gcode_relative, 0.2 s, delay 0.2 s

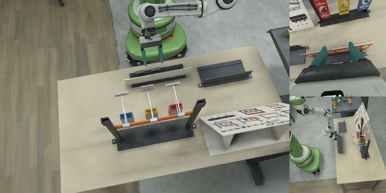R 692 -147 928, 74 -1 -67, -2 -100 0, 68. Base. Camera 1240 -252 1842, -38 3 -92, 19 98 -5

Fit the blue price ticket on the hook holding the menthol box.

G91 G1 X-12.2 Y7.3 Z-34.9
